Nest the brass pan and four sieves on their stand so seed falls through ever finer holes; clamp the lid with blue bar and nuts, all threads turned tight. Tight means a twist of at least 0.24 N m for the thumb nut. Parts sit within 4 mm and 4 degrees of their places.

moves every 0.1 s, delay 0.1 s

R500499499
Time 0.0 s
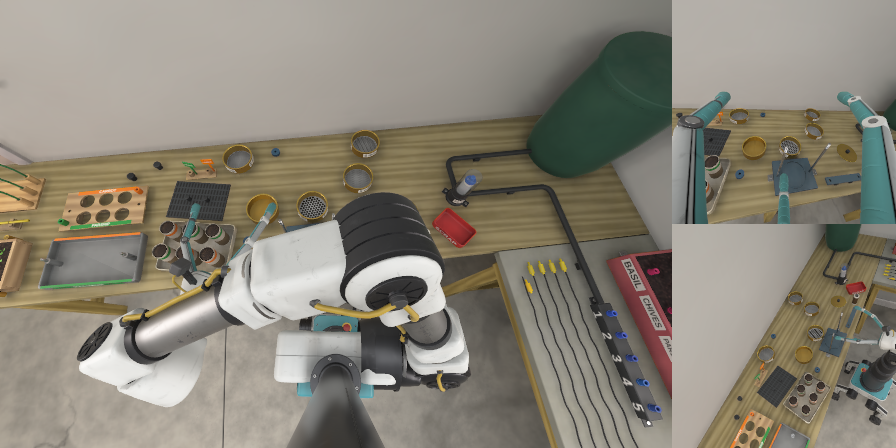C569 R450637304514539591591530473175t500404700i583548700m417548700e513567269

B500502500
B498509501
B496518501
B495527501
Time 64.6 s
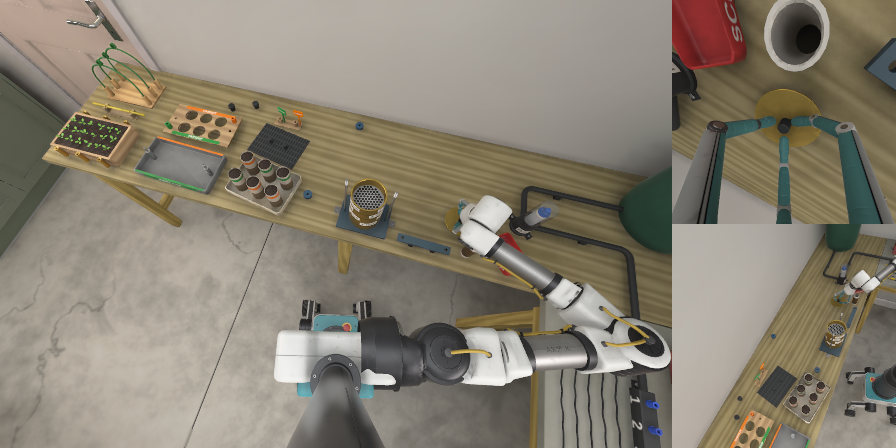C569 R614731344520593532405510530029t500479700i517510699m482511699e645653242

Rt500509500i493496500m507496500
Rt500501500i499499500m501499500
Rt500506498i492495498m507496498
Rt500510496i486492495m513492495
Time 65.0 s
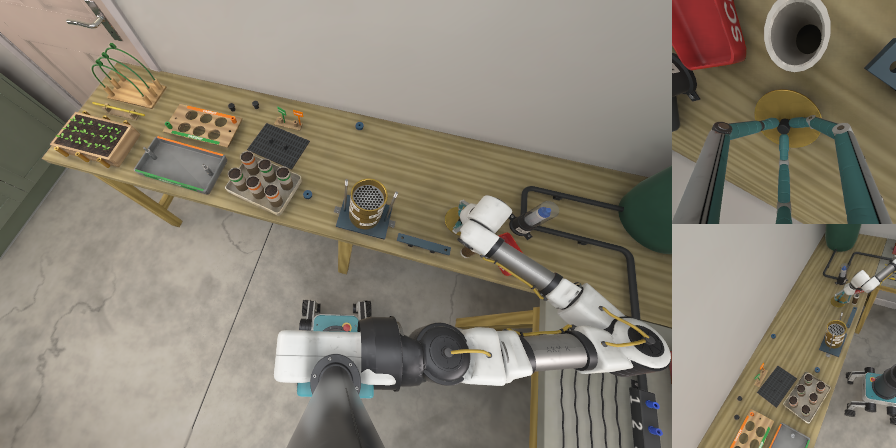C569 R614731344520593532405510530020t500483700i514508699m485508699e645653242

Rt500516494i480488491m520489492
R499496499t500512496i485491494m515491494
R498484499500499500500
R498468499m515491494
R496451500500497500500t500512496i484490493m516490493
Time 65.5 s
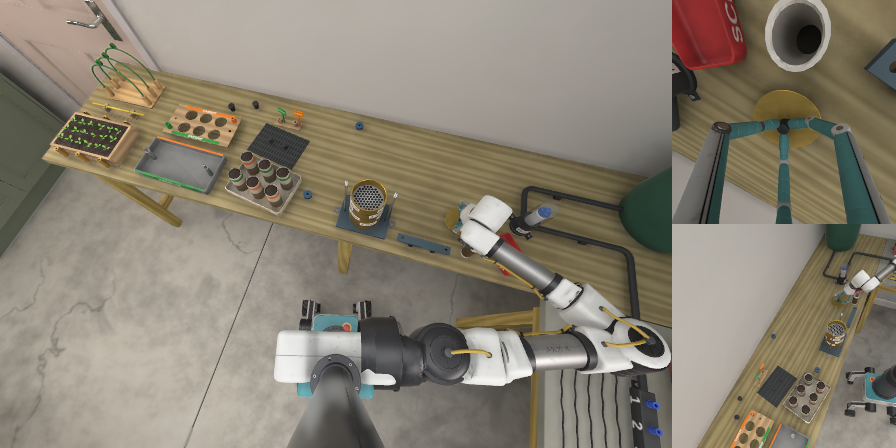C570 R614730344520593532405510529015t500486698i511507699m488507699e645653242

R492439500500495500500t500513496i482489493m517489493
R487433500500494500500t500514495i481489491m519489492
R482433499500494500500
R476435500500494500500m518489492
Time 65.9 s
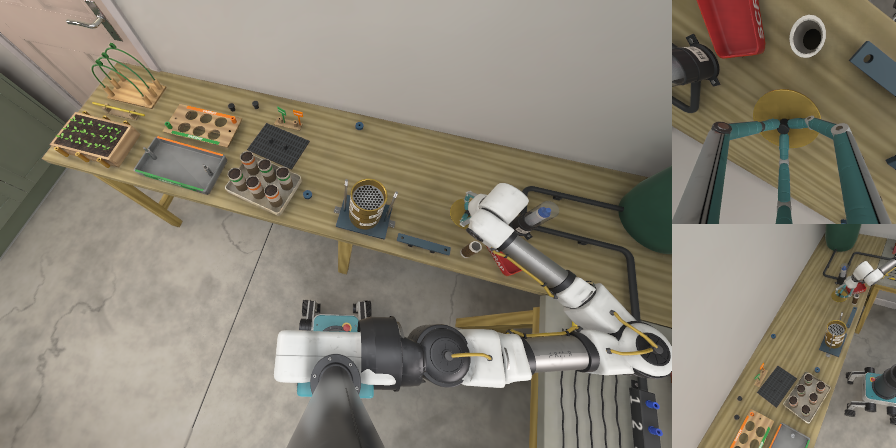C569 R612712344518593533404510525014t500486698i511507699m488507699e645651242

R470438500499494500500i481489492
R463442501500494500500
R457447501500495500500
R451452502500495500500
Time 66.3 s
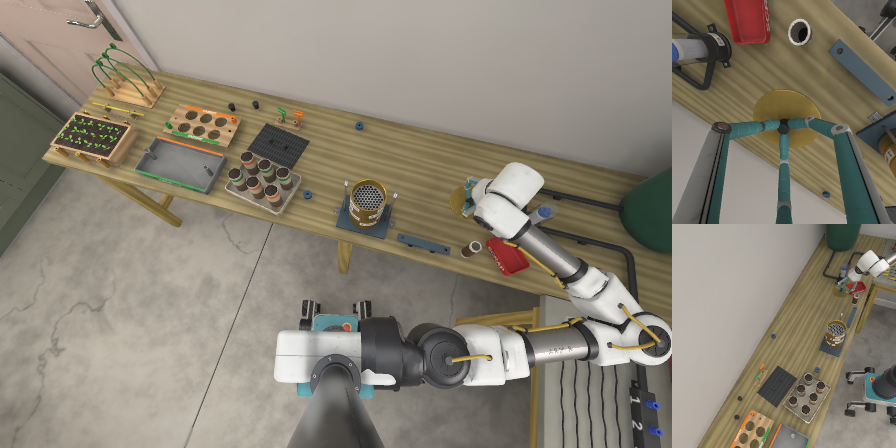C569 R603691345515593533402510518014t500487698i511507699m488507699e644648250

R446457502500494500500
R442463502500494500500e485464539
R440468502500494500500
R437472502500494500500
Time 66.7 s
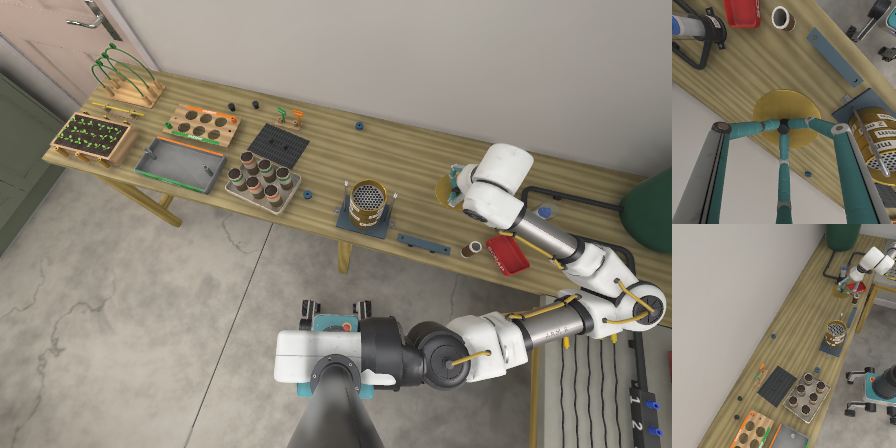C570 R585676346513593535401510511014t500487698i511507699m488507699e641641266

R434475502500494500500
R434480503500494500500
R435481503500494500500
R434483502500494500500e468473540
